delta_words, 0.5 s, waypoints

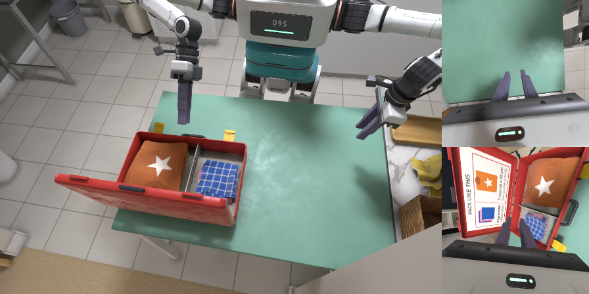R -176 669 494, -14 66 -74, 12 75 65, 24. L 374 770 487, -20 98 4, 18 0 98, 30. Base. Camera 932, -8 86 50, 100 9 0

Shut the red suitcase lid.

R left 44 up 48 near 9 tipnear 6 tipleft 1 L down 1 B500500500
